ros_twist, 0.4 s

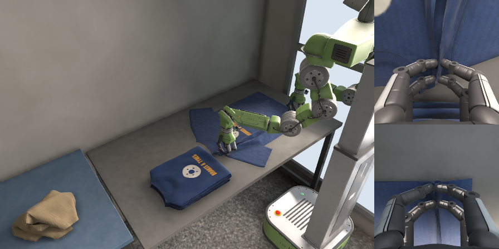R 370 -190 15, 0 0 -100, -100 0 0, 0, tips 18 -12 140, 18 4 136, -18 8 139, -18 -8 139. L 369 405 15, 0 0 -100, -100 0 0, 3, tips 18 13 140, 18 -6 138, -18 -9 139, -18 9 139. Base. Camera -496 1207 1106, 67 -43 -60, -58 -81 -6

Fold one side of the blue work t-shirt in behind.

right_twist: {linear: {x: 0.011, y: -0.001, z: -0.001}, angular: {x: 0.00, y: 0.00, z: 0.00}}
right_gripper: {position: 0.037}
right_thumb: {thumb_x: 0.000, thumb_y: -0.046, thumb_z: 0.022}
right_index: {index_x: 0.000, index_y: 0.067, index_z: 0.032}
right_middle: {middle_x: 0.000, middle_y: 0.069, middle_z: 0.031}
right_ring: {ring_x: 0.000, ring_y: -0.070, ring_z: 0.031}
left_twist: {linear: {x: 0.011, y: -0.001, z: 0.000}, angular: {x: 0.00, y: 0.00, z: 0.00}}
left_gripper: {position: 0.039}
left_thumb: {thumb_x: 0.000, thumb_y: 0.045, thumb_z: 0.021}
left_index: {index_x: 0.000, index_y: -0.069, index_z: 0.031}
left_middle: {middle_x: 0.000, middle_y: -0.069, middle_z: 0.030}
left_ring: {ring_x: 0.000, ring_y: 0.068, ring_z: 0.030}
cmd_vel: {linear: {x: 0.000, y: 0.000}, angular: {z: 0.000}}
